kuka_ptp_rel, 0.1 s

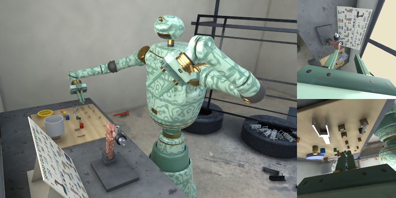R joints 44 61 -38 59 154 -112 113, 456 -427 83, 1 76 -65, -100 1 0, 7. L joints 2 90 42 112 -100 94 -110, 439 401 435, 62 -35 -71, 69 -18 70, 52. Torso joints 338. Base. Camera 887 1039 708, -51 -77 -37, -84 54 4

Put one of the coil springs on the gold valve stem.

R: PTP_REL {A1 -0.06, A2 0.27, A3 -0.13, A4 5.05, A5 -1.53, A6 3.35, A7 2.61}
R: GRIP(0.0)
